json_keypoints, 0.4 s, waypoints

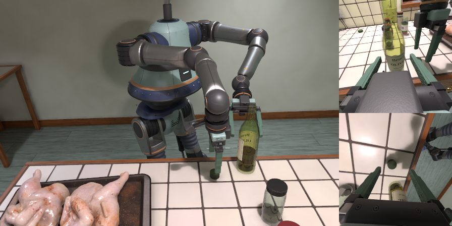R 534 -281 981, -9 11 -99, -76 63 14, 80. L 567 -155 1034, 60 -70 -38, -76 -65 1, 80. Camera 938 -822 1539, -65 58 -49, 69 73 -6
{"right": {"points": [544.5, -294.0, 1100.2, 572.1, -312.0, 974.4, 495.6, -249.1, 988.4]}, "left": {"points": [494.8, -71.0, 1080.0, 528.5, -188.0, 1034.4, 604.6, -123.0, 1033.6]}}

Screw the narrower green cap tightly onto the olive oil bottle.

{"right": {"points": [536.8, -280.7, 1101.7, 579.0, -306.5, 981.5, 492.3, -256.7, 981.9]}, "left": {"points": [530.2, -109.4, 1059.1, 564.1, -226.3, 1013.4, 640.0, -161.2, 1012.8]}}
